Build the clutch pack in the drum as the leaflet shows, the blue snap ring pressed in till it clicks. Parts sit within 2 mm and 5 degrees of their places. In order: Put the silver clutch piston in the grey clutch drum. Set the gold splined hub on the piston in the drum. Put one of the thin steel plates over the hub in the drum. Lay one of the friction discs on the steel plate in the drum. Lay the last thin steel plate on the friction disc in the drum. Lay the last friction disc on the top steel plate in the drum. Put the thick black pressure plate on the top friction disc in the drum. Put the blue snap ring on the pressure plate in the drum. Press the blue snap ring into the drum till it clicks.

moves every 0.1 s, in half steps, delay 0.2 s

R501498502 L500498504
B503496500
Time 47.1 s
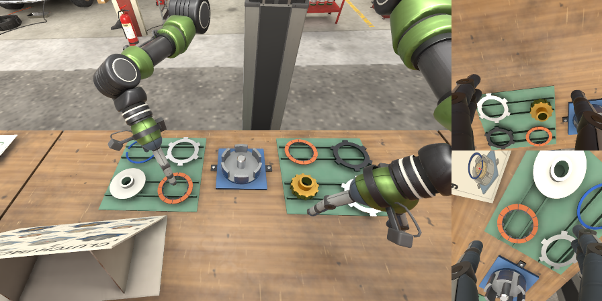C552 R450617334499600496441503581126t500425646i512574647m488574647e472560432 L559607288499600497404500526126t500575645i512426647m488426647e586531370

B511486500
B520475500
B524471500
B519476500
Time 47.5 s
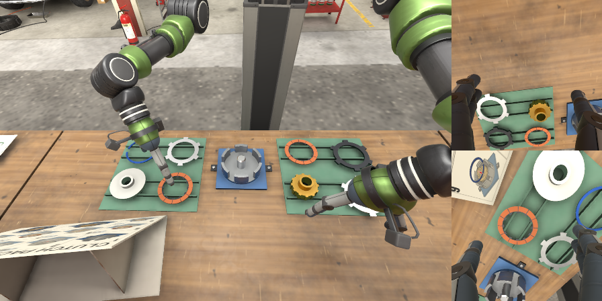C552 R448616333499600496441502581126t500425646i512574647m488574647e469560431 L557606287498600497404499526126t500575645i512426647m488426647e583531368

hold
hold
hold
hold
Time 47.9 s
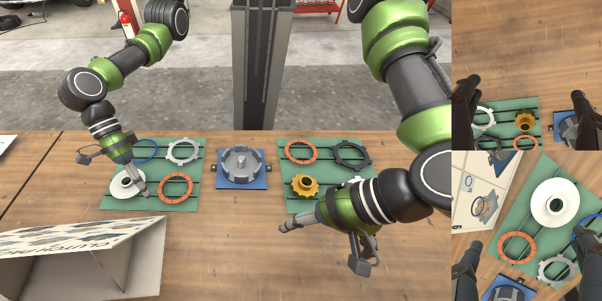C552 R434619326501600497441503581126t500425646i512574647m488574647e458560425 L543608280500600498404501526126t500575645i512426647m488426647e572531363

hold
hold
hold
hold
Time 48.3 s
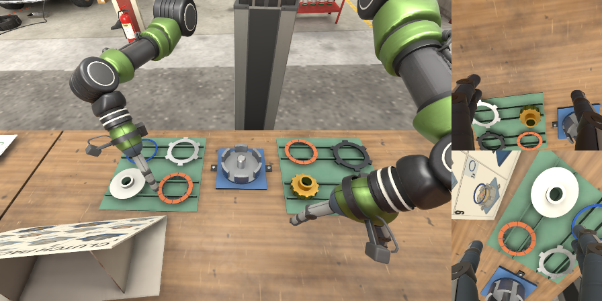C552 R440616329499600496441502581126t500425646i512574647m488574647e460560426 L549606283498600496403499526126t500575645i512426647m488426647e574531364

hold
hold
hold
L506496506
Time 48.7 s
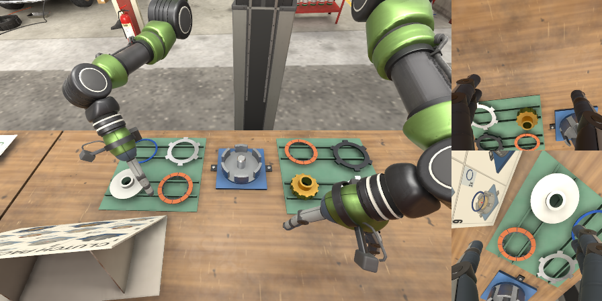C552 R437618328500600497441503581126t500425646i512574647m488574647e459560426 L546607282500600497404500526126t500575645i512426647m488426647e573531363

hold
hold
Rt500498499i500503499m500503499
R499498503t500490495i500510495m500510495
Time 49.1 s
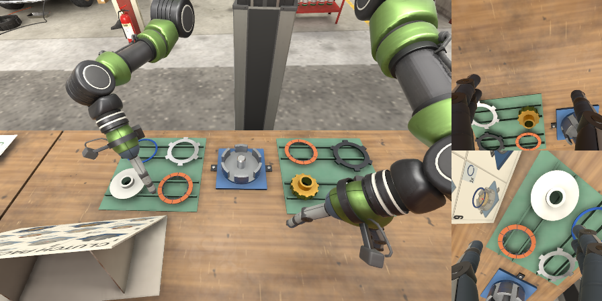C552 R438617328499600497441502581126t500425646i512574647m488574647e459560426 L547607282499600497403500526126t500575645i512426647m488426647e573531364

Rt500480488i500520488m500520488 L501498506
Rt500476483i500524484m500524484
Rt500481486i500520486m500520486
hold
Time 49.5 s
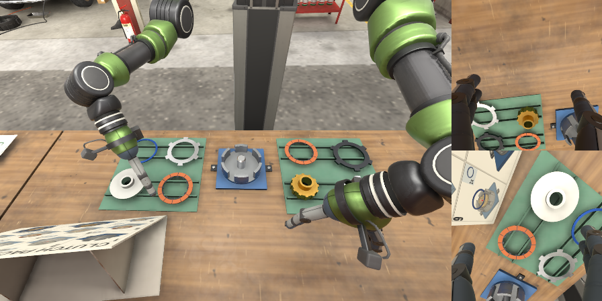C552 R438617328499600497441502581126t500412638i512587640m488587640e459560426 L547607282499600497404500526126t500575645i512426647m488426647e573531364

hold
hold
hold
Lt500502499i500498499m500498499
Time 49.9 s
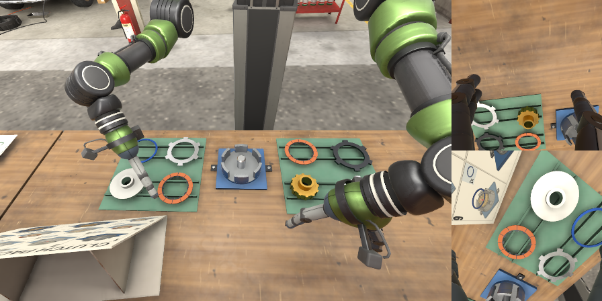C552 R438617328499600497441502581126t500397627i512602629m488602629e459560426 L547607282499600497404500526126t500575645i512426647m488426647e573531363

Lt500510495i500490495m500490495
Lt500520488i500480489m500480489
Lt500524484i500476485m500476485
Lt500519486i500481486m500481486
Lt500510491i500489491m500489491
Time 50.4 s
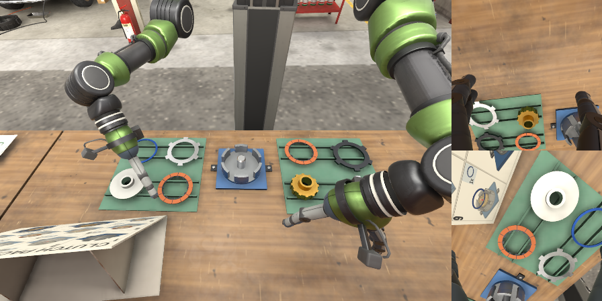C552 R438617328499600497441502581126t500397627i512602629m488602629e459560426 L547607282499600497404500526126t500584641i512417642m488417642e573531364

hold
hold
R497500504t500501500i500499500m500499500 L502498508t500499500i500501500m500501500
R487508510495494503500t500510507i500490506m500490506 L504506523496494500500t500491506i500511506m500511506
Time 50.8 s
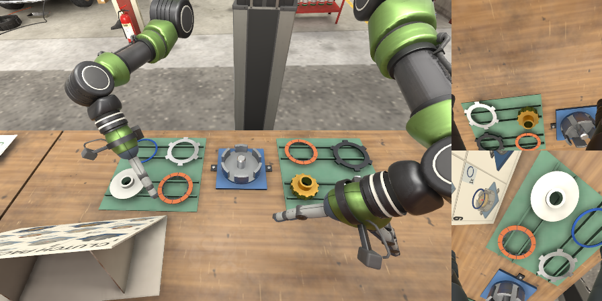C552 R438617328499600497441502581126t500397627i512602629m488602629e459560426 L547607282499600497404500526126t500602627i512399629m488399629e573531364

R472518516489488509500t500513509i500487509m500487509 L506514547491488500500t500487509i500513508m500513508
R452530524480478513500t500512509i500487509m500487509 L509526578484478500500t500488509i500513508m500513508
R438540532473472517500t500510507i500489507m500489507 L512534603479472500500t500489508i500512508m500512508
R427546538470468521500t500512508i500489507m500489507 L514540620475468500500t500488508i500511508m500511508
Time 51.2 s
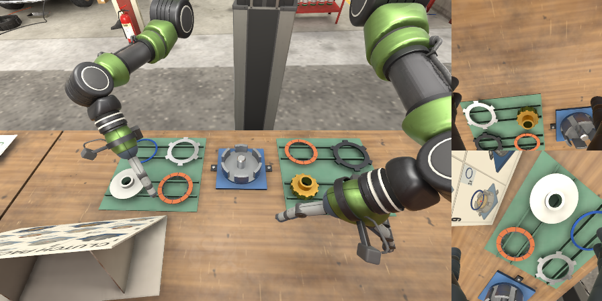C552 R436618329498600495439503579126t500405632i512594634m488594634e459560427 L547608284499600495403500524126t500594633i512407634m488407634e574536368

R427548538470468521500t500514509i500486508m500486508 L515542629473466501500t500487507i500510507m500510507
R435540531474474519500t500513506i500488506m500488506 L516544631473464501500t500487504i500511505m500511505
R449532524480480513500t500514503i500488504m500488504 L515544629473464501500t500487502i500513503m500513503
R468518513487488510500t500513501i500489502m500489502 L514544625475464500500t500488501i500512502m500512502
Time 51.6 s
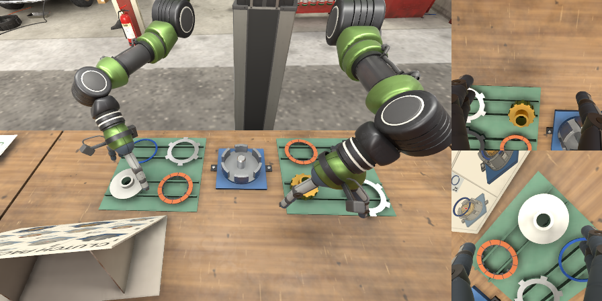C552 R425625334490597479427507568126t500419642i512581643m488581643e458563434 L549614301501599483400502508126t500579643i512420643m488420643e576558395

Rt500512500i500487500m500487500 L514542616476466502500t500488500i500513500m500513500
Rt500512500i500488500m500488500 L513534598480472502500t500488500i500512500m500512500
R501500502t500511500i500489500m500489500 L510526575485480502500t500489500i500512500m500512500
Rt500511500i500489500m500489500 L507514546491488500500t500489500i500512500m500512500
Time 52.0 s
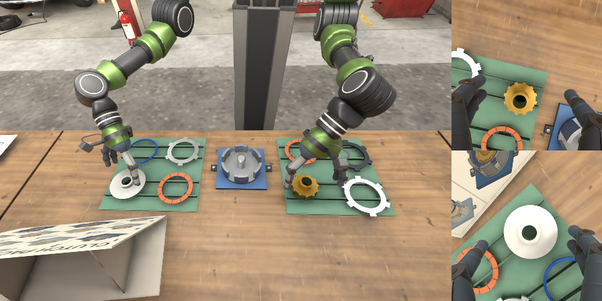C552 R419629336487594469420508560112t500435646i512565647m488565647e457563436 L551621320505595470401501488111t500563646i512435647m488435647e579567424

Rt500511500i500489500m500489500 L504508523t500488500i500512500m500512500
Rt500511500i500489500m500489500 Lt500489500i500512500m500512500
Rt500510500i500489500m500489500 Lt500497500i500503500m500503500
Rt500509500i500493500m500493500 Lt500484498i500513499m500513499
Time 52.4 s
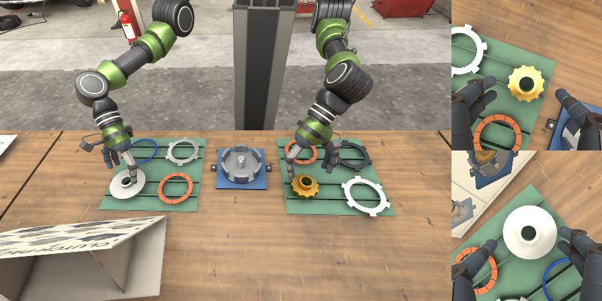C552 R419629336486594469420508560085t500449646i512551647m488551647e457563436 L553624329507593465402500479081t500549646i512450647m488450647e581568438

Rt500502500i500498500m500498500 Lt500499500i500501500m500501500
Rt500507499i500495499m500495499 Lt500484498i500513499m500513499
R502498503t500499500i500498500m500498500 Lt500504500i500499500m500499500
R503496505t500499500 L502498503t500504500
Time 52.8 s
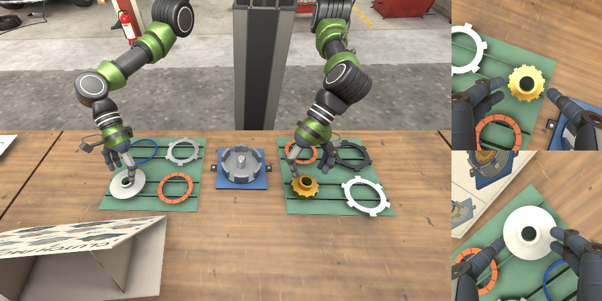C552 R419630336486594469420508560065t500459646i512542647m488542647e457563436 L553625329508593465402500479059t500537645i512461646m488461646e581568438

hold
hold
hold
hold
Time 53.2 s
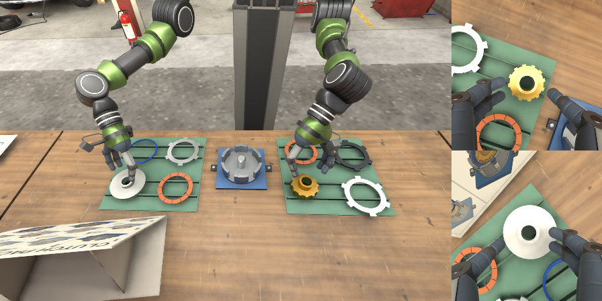C552 R419629336486594469420508560063t500459646i512540647m488540647e458563437 L553624330508593465402500479062t500540645i512461646m488461646e581568438

R500502500505500497500
R498504497512500493500
R495508491522498490500
R493510488529498486500
R495514487535500485500
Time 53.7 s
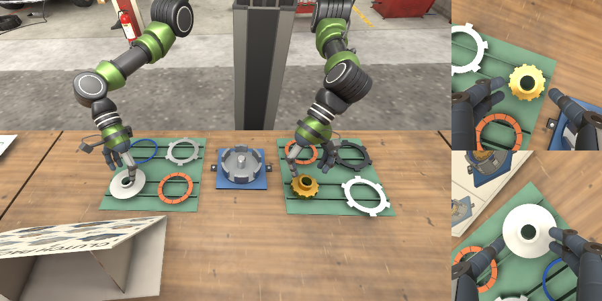C552 R419630336488595473421508560064t500459646i512540647m488540647e457563435 L553624330508593465402500479063t500541645i512460646m488460646e581568438

R496514489535500485500
R495512491532500487500
R497510495525500488500
R498514497517500493500
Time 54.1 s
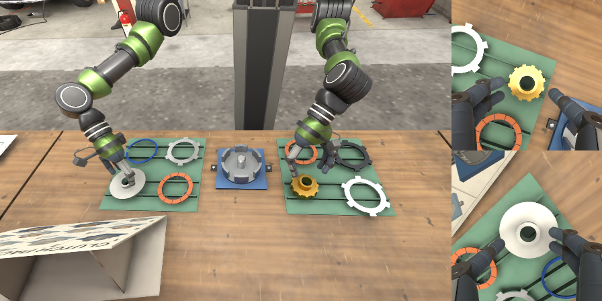C552 R418633334496599490421503561064t500459646i512540647m488540647e450557424 L553624330508593465402500479063t500541645i512460646m488460646e581568438

R501522497
R502528499
R500530500
R501520502500500500500
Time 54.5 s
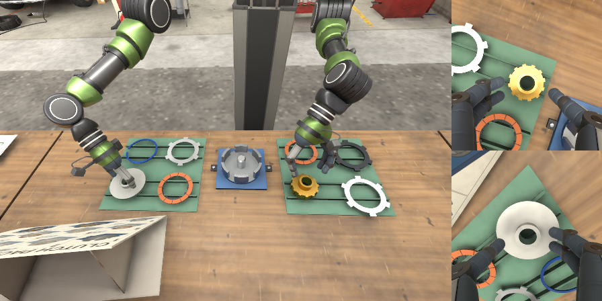C552 R417636334500600500421500561064t500459646i512540647m488540647e445551415 L553624330508593465402500479063t500541645i512460646m488460646e581568439

R501512502
hold
L501498502
hold
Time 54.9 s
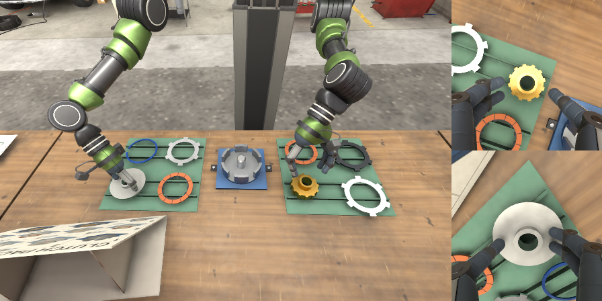C552 R417639334500600500421500561064t500459646i512540647m488540647e444549413 L553624330508593465402500479063t500541645i512460646m488460646e581568439

hold
Rt500508500i500492500m500492500
Rt500512500i500488500m500488500
Rt500512500i500488500m500488500
Rt500512500i500488500m500488500
Rt500503499i500497499m500497499
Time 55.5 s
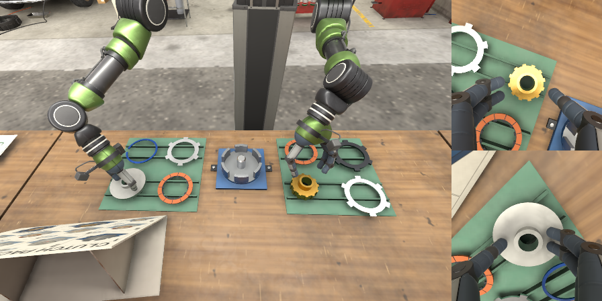C552 R417639333500600500421500561052t500465646i512534647m488534647e444549413 L553624330508593465402500479063t500541645i512460646m488460646e581568439

Rt500509497i500493498m500493498
Rt500516494i500488496m500487496
Rt500521492i500485495m500484495
hold
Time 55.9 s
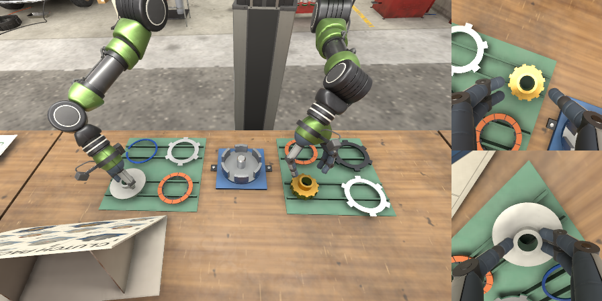C552 R417639334500600500421500561036t500473645i512526646m488527646e444549413 L553624330508593465402500479063t500541645i512460646m488460646e581568438

Rt500519494i500485496m500483495
hold
hold
R508478502
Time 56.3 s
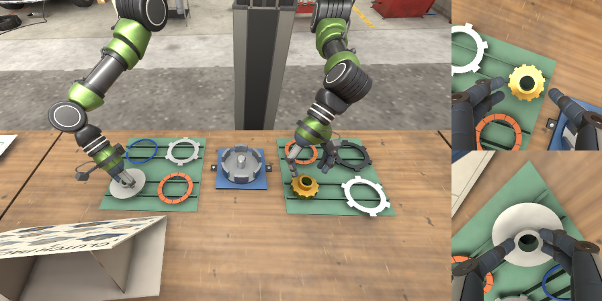C552 R417639333500600500421500561033t500476644i512525646m488526646e444549413 L553624330508593465402500479063t500541645i512460646m488460646e581568439

R518460504
R543438508
R570426514
R600432520
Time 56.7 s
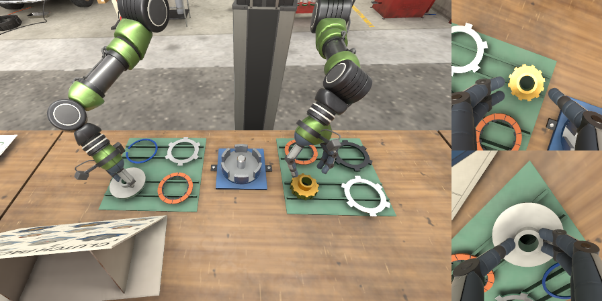C552 R418637333500600500421500561033t500476644i512525646m488526646e445550414 L553624330508593465402500479063t500541645i512460646m488460646e581568439

R620446522
R634466524
R639482523
R640492525
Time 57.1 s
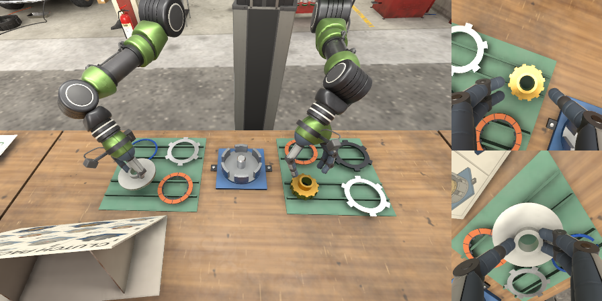C552 R431627336500600500421500561033t500476644i512525646m488526646e455558424 L553624330508593465402500479063t500541645i512460646m488460646e581568439

R640498525
R640498525
R642498524
R642498524
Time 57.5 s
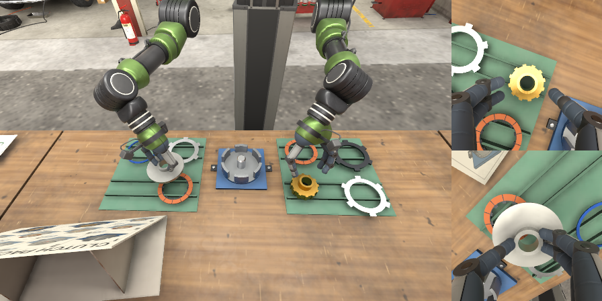C552 R453625339500600500421500561033t500476644i512525646m488526646e464563433 L553624330508593465402500479063t500541645i512460646m488460646e581568438

R642498524
R640498525
R639498523
R636498523
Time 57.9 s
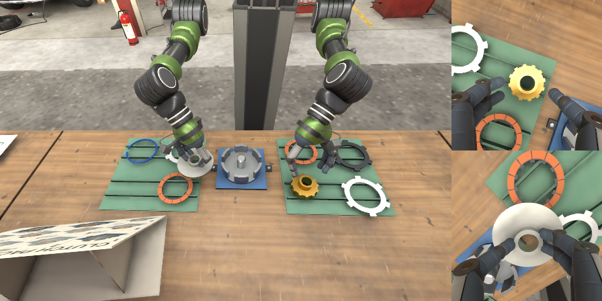C552 R475625342500600500421500561033t500476644i512525646m488526646e471565439 L553624330508593465402500479063t500541645i512460646m488460646e581568438

R630498524
R609500519
R582502516
R549502510
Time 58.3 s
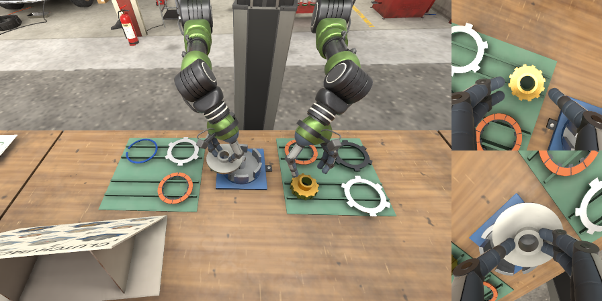C552 R497626346500600500421500561033t500476644i512525646m488526646e475566443 L553624330508593465402500479063t500541645i512460646m488460646e581568438

R524500507
hold
hold
hold
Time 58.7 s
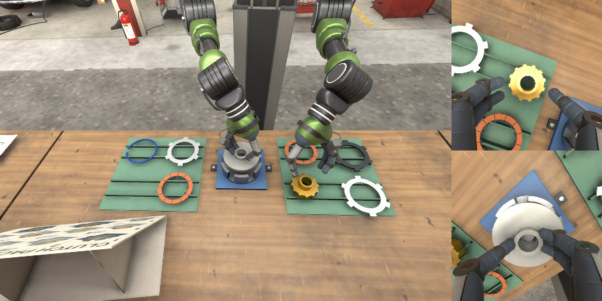C552 R508626347500600500421500561033t500476644i512525646m488526646e477566443 L553624330507593465402500479063t500541645i512460646m488460646e581568438

hold
hold
R498498501
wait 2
R497500502503500501500 L499514494499500498500
R496502500504500503500 L497530486
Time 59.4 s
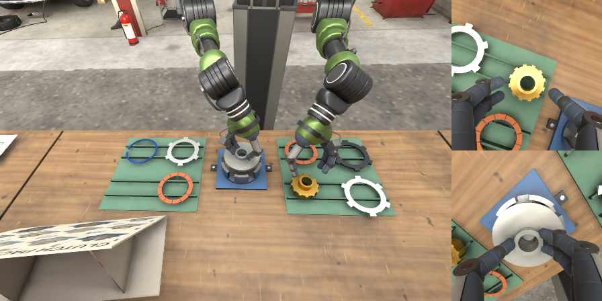C552 R508626347500600500421500561033t500476644i512525646m488526646e477566443 L553624330507593465402500479063t500541645i512460646m488460646e581568438

R496510500 L496540484
R498518501 L498542488
R498524501 L500538496
R499526503 L500534500
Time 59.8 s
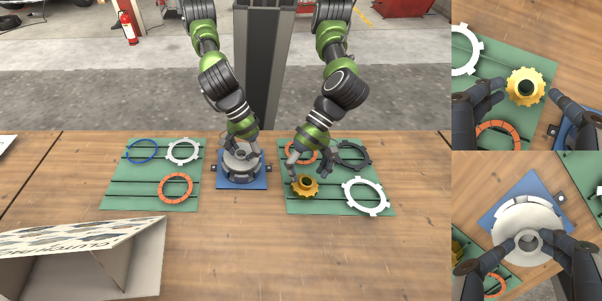C552 R507627347499600501421499561033t500476644i512525646m488526646e477566442 L553628328508593464402500479063t500541645i512460646m488460646e581568436

R499528503 L499524503
R499528503
R499530503 L499504503
R498530501
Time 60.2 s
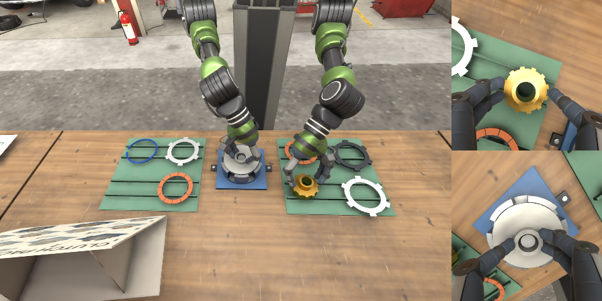C552 R507632347499600502421498561033t500476644i512525646m488526646e477566442 L553634327508593464402500479063t500541645i512460646m488460646e581568435

R498530501
R498526501
R499518503
hold
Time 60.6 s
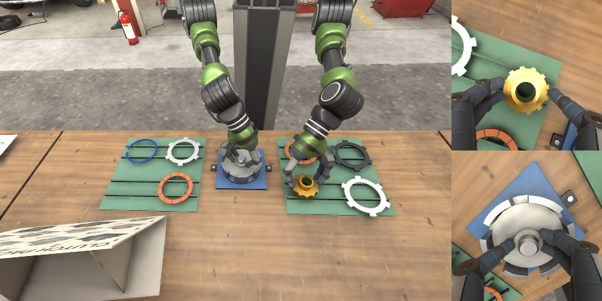C552 R507637347499600502421498561033t500476644i512525646m488526646e477566441 L553634327508593464402500479063t500541645i512460646m488460646e581568435

hold
Rt500518494i500484495m500482495
hold
hold
hold
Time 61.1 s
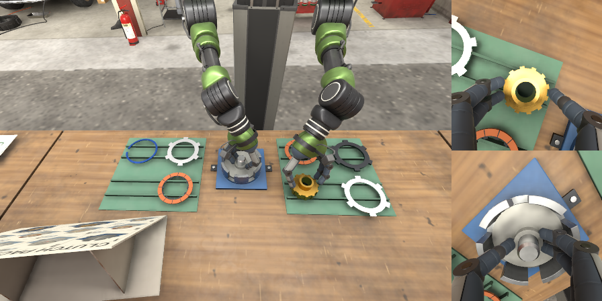C552 R507639348499600501421498561033t500476644i512525646m488526646e478566441 L552634327508593464402500479063t500541645i512460646m488460646e581568435

hold
L498498501
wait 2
R498500501t500509498i500492498m500491498 Lt500492500i500508500m500508500
Rt500500501i500499500m500499500 Lt500488500i500512500m500512500
Rt500498500i500501500m500501500 Lt500488500i500512500m500512500
Rt500497500i500503500m500503500 Lt500488500i500512500m500512500
Rt500497500i500504500m500504500 Lt500498500i500501500m500501500
Rt500494500i500506500m500506500 Lt500492498i500506499m500506499
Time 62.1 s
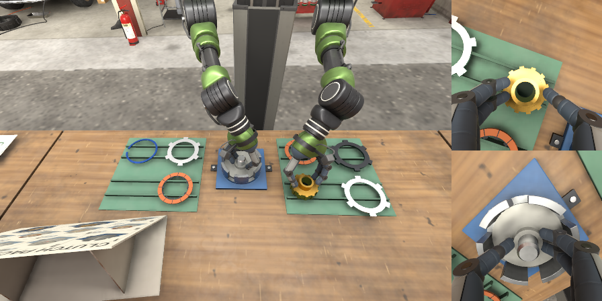C552 R507638348499600501421499561036t500474645i512526646m488527647e477566441 L552634327508593464402500479044t500531645i512470646m488470646e581568435

Rt500492501i500505500 Lt500486495i500511497m500511497
Rt500491501i500504500 Lt500480492i500516495m500516495
Rt500492501m500501500
Rt500493501 Lt500481493i500516495m500516495
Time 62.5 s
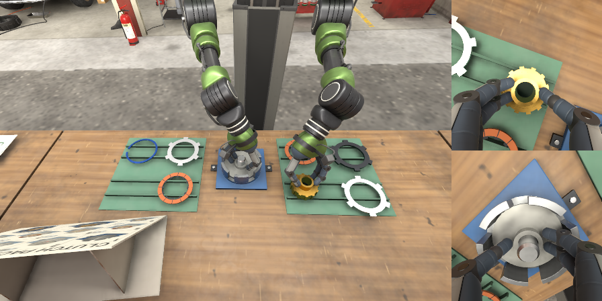C552 R507638347499600501421499561045t500470645i512531646m488532647e477566441 L552634327508593464402500479032t500524644i512475646m488474646e581568435

Lt500482494
R502500503
R502498503
hold
R501496502t500499500
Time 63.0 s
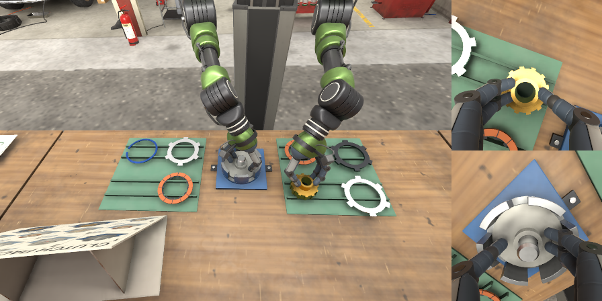C552 R507638347499600501421499561053t500463646i512533646m488534647e477566441 L552635327508593464402501479031t500523644i512476646m488475646e580568435

Rt500501500
Rt500502500
Rt500503500
Rt500503500
hold
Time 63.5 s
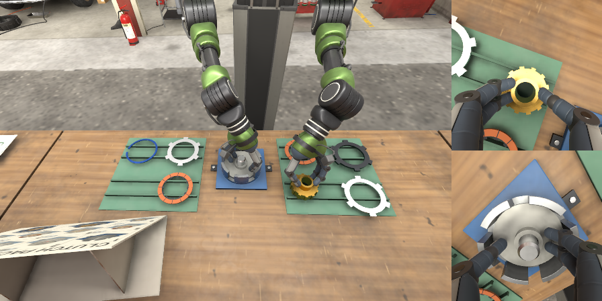C552 R507638347499600501421498561052t500464646i512533646m488534647e478566441 L552635327508593464402500479031t500523644i512476646m488475646e580568435

R499496503t500496500i500505500m500505500
R499478503t500487500i500514500m500513500
R499454503t500479500i500521500m500521500 L499496503
R497426504t500475500i500526500m500526500 L497480504
R490410508t500469498i500527500m500523500 L492462507
R466416517494500501500t500462493i500532496m500526497 L476436514498504501500
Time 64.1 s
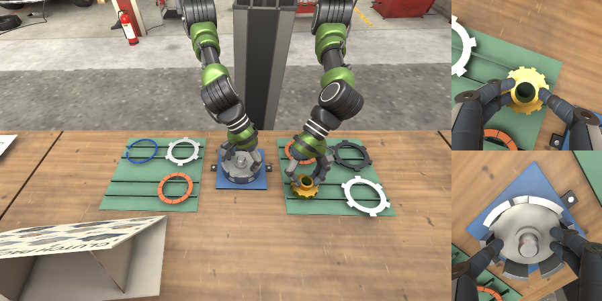C552 R507636347499600502421498561073t500455646i512545647m488545647e477566441 L552635327508593464402500479031t500523644i512476646m488475646e581568435

R433436532488502502500t500479495i500518496m500519496 L457424522498508501500
R405466548482504501500t500494497m500511497 L428426535498514501500
R387488556480504502500t500503501 L405440548499516498500
R380504560478504501500 L389464555499516498500
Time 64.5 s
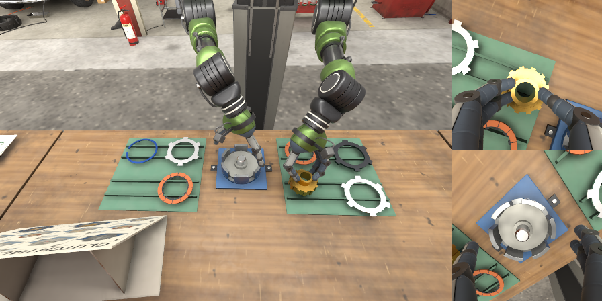C552 R503623349499600499421500561126t500417642i512578645m488575645e476567446 L550628328507593464402500480030t500523644i512476646m488475646e581568436

R379512558477504504500 L383480558500516500500
R381520557477504504500 L382492556500516500500
R382528556477504504500i500499501 L382496556501516502500
R389536555477504504500 L386498554500516500500
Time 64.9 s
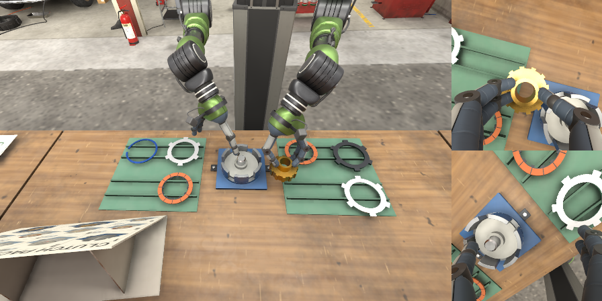C552 R485622357498599487422507562126t500420643i512579644m488578644e473568462 L534621336505593463401501489030t500523644i512476646m488475646e581568438

R396540551479504503500 L392498553501514502500
R416538542483504503500 L411500545499512503500
R438532532488504502500 L433502535
R463522520 L462502521
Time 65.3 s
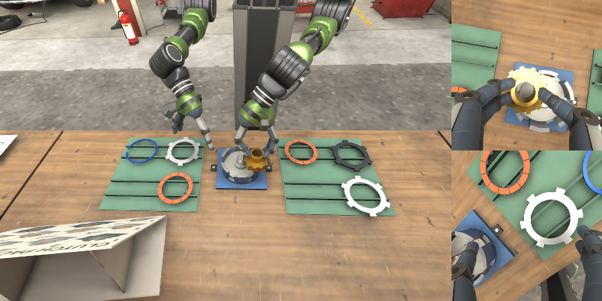C552 R467627365497597475423514563126t500420643i512578644m488578644e476567474 L515621344502593463400501497030t500523644i512476646m488475646e580568437

L482500512500502500500
hold
hold
hold
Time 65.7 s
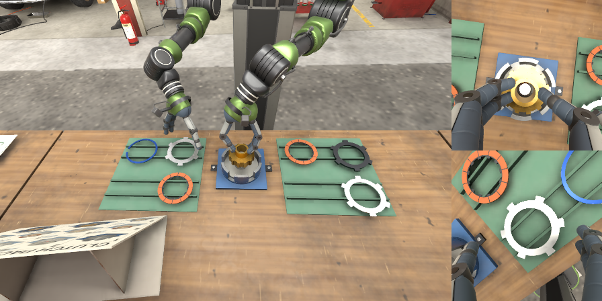C552 R459631369496595470424517563126t500420643i512578644m488578644e479567477 L507622348500593463400500500030t500523644i512476646m488475646e579568436

hold
hold
hold
L503496501
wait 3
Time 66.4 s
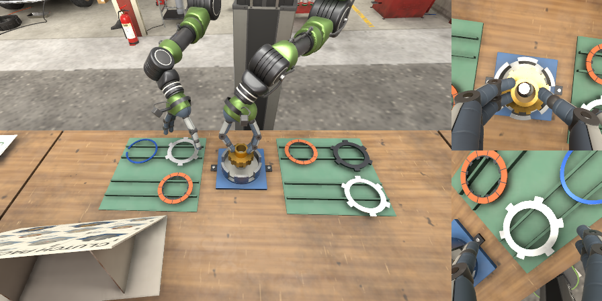C552 R458632369495595470424516563126t500420643i512578644m488578644e479567477 L506622348500593463400500501030t500523644i512476646m488475646e579568436

R499504498507500501500 L502496503502500499500
R500512496517500497500 L502498503506502499500
R500520488528500496500 L502508503
R499526487536500494500 L504516503
R499526487538500495500 L502524503
